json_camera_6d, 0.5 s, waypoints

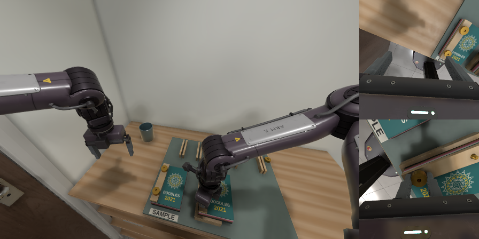R 96 312 506, 0 80 60, 51 -51 69, 31. L -244 129 488, 0 80 60, 99 -6 9, 110. Base. Camera 659, 0 -80 -60
{"right": {"position": [0.096, 0.312, 0.506], "rotation": [-0.863, -0.302, 0.405, 0.505, -0.514, 0.693], "gripper": 0.031}, "left": {"position": [-0.244, 0.129, 0.488], "rotation": [-0.107, -0.594, 0.798, 0.994, -0.062, 0.087], "gripper": 0.110}, "base": [0.000, 0.000, 0.000]}

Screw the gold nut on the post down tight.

{"right": {"position": [0.096, 0.312, 0.506], "rotation": [0.051, -0.596, 0.801, 0.999, 0.034, -0.039], "gripper": 0.025}, "left": {"position": [-0.244, 0.129, 0.488], "rotation": [-0.107, -0.594, 0.797, 0.994, -0.062, 0.087], "gripper": 0.110}, "base": [0.000, 0.000, 0.000]}
